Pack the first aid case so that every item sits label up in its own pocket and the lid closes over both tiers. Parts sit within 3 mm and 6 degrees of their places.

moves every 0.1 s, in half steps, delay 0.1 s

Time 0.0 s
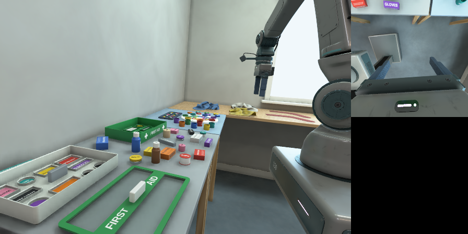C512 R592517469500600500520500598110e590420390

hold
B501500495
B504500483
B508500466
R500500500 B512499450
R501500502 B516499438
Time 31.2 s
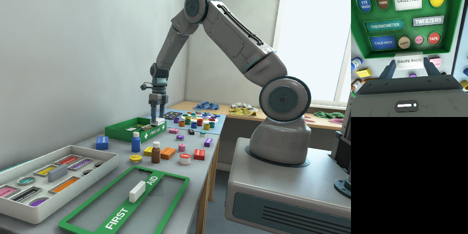C512 R475556486501600499537501593075e513452425

R388508554
R402508548
R417508541
R442506529
R462506518
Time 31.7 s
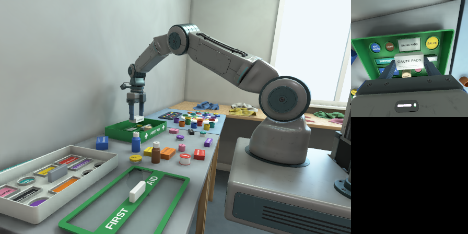C512 R449558498502600498538501593075e503476435

R481502510
hold
hold
hold
hold
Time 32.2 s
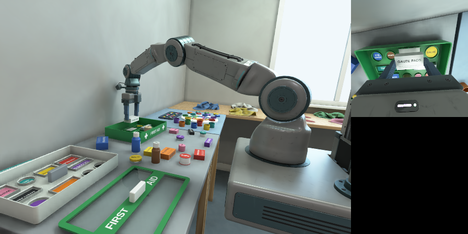C512 R446559499501600499538501593075e502479436

hold
hold
R500516500
R501534501
R501546501
R500544500
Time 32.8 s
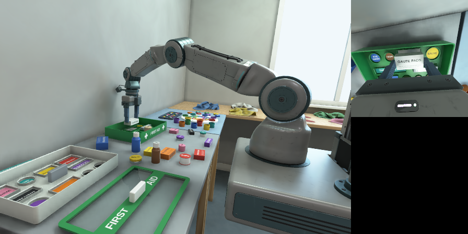C512 R446565500501600499538501593075e502481437

R499534499
R500522500
R501512499
R500508500
hold
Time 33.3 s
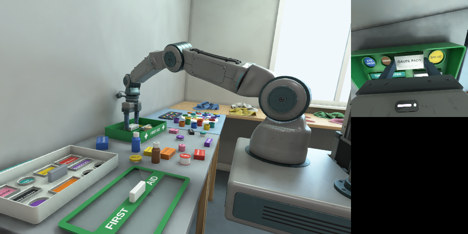C512 R446571499501600499538501593075e501484438

hold
hold
R500500500500500500509
hold
hold
hold
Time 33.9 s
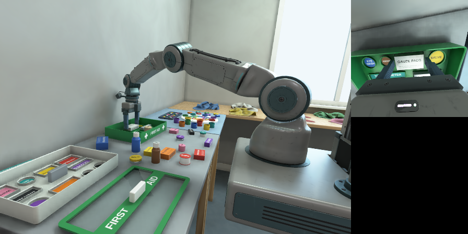C512 R446571500501600499538501593084e501484438

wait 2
R501484499
R504468496500500500460
R519454482500502500500e502446473
R537454464500506500500e508416456
R562458440500514500500
